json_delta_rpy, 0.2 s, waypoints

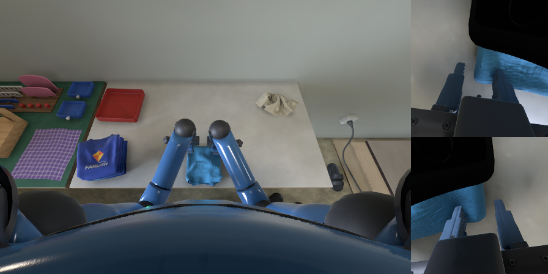R 431 -51 37, 14 -1 -99, 99 -5 14, 42. L 438 74 36, 14 0 -99, -99 5 -14, 41. Base. Camera 94 0 785, 47 0 -88, 1 -100 0

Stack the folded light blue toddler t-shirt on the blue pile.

{"right": {"position": {"x": 0.0, "y": -0.2, "z": -13.9}, "rotation": {"roll": 0.0, "pitch": -0.1, "yaw": 0.0}}, "left": {"position": {"x": 0.0, "y": 0.0, "z": -13.3}, "rotation": {"roll": 0.0, "pitch": -0.1, "yaw": 0.0}}, "base": {"forward": 0.0, "left": -0.1, "turn_left": 0.0}}
